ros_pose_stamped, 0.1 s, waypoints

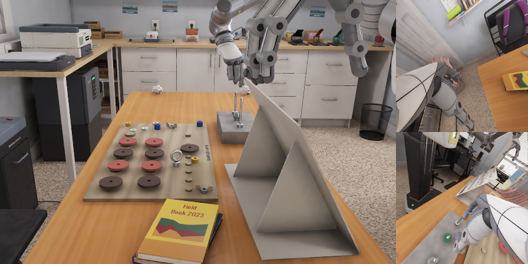R 368 -539 177, -14 1 -99, 8 100 0, 22, tips 15 24 123, 17 78 124, 7 47 80, -11 44 71. L 638 283 389, 0 0 -100, -100 0 0, 104, tips 9 10 133, 25 -112 135, 6 -113 135, -11 -113 131. Base. Camera 864 626 453, -27 -90 -34, -96 28 2
right_pose: {position: {x: 0.3677, y: -0.5387, z: 0.1771}, orientation: {x: -0.040, y: -0.997, z: -0.002, w: 0.071}}
right_gripper: {position: 0.0224}
right_thumb: {thumb_x: 0.0152, thumb_y: 0.0239, thumb_z: 0.1227}
right_index: {index_x: 0.0169, index_y: 0.0775, index_z: 0.1239}
right_middle: {middle_x: 0.0067, middle_y: 0.0473, middle_z: 0.0799}
right_ring: {ring_x: -0.0108, ring_y: 0.0437, ring_z: 0.0708}
left_pose: {position: {x: 0.6380, y: 0.2833, z: 0.3886}, orientation: {x: 0.707, y: -0.707, z: -0.001, w: 0.001}}
left_gripper: {position: 0.1037}
left_thumb: {thumb_x: 0.0088, thumb_y: 0.0100, thumb_z: 0.1331}
left_index: {index_x: 0.0249, index_y: -0.1124, index_z: 0.1348}
left_middle: {middle_x: 0.0065, middle_y: -0.1126, middle_z: 0.1353}
left_ring: {ring_x: -0.0113, ring_y: -0.1133, ring_z: 0.1313}
base: {forward: 0.0000, left: 0.0000, turn_left: 0.000}

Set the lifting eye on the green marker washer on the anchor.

right_pose: {position: {x: 0.3678, y: -0.5390, z: 0.1771}, orientation: {x: -0.044, y: -0.997, z: -0.002, w: 0.071}}
right_gripper: {position: 0.0904}
right_thumb: {thumb_x: 0.0092, thumb_y: -0.0084, thumb_z: 0.1334}
right_index: {index_x: 0.0241, index_y: 0.1084, index_z: 0.1362}
right_middle: {middle_x: 0.0060, middle_y: 0.0998, middle_z: 0.1357}
right_ring: {ring_x: -0.0108, ring_y: 0.0437, ring_z: 0.0710}
left_pose: {position: {x: 0.6380, y: 0.2837, z: 0.3884}, orientation: {x: 0.707, y: -0.707, z: 0.000, w: 0.001}}
